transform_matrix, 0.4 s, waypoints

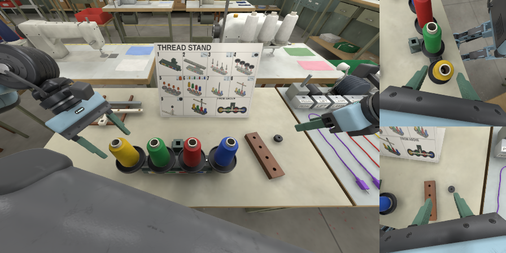R 530 -247 927, 35 28 -89, 63 -78 0, 52. L 314 265 924, -11 -50 -86, -98 20 0, 70. Base. Head 17 53. Camera 210 21 1221, 57 18 -80, 29 -96 0
right matrix: 0.697 0.628 0.347 0.530 0.560 -0.778 0.283 -0.247 0.448 -0.003 -0.894 0.927; gripper: 0.052
left matrix: -0.169 -0.980 -0.105 0.314 -0.842 0.199 -0.500 0.265 0.511 0.004 -0.859 0.924; gripper: 0.070
base: 0.000 0.000 0.000
head: 0.295 0.927

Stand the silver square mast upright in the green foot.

right matrix: 0.455 0.881 0.126 0.579 0.851 -0.472 0.230 -0.248 0.262 0.002 -0.965 0.819
left matrix: -0.004 -1.000 -0.003 0.401 -0.825 0.005 -0.566 0.405 0.566 0.000 -0.825 0.923
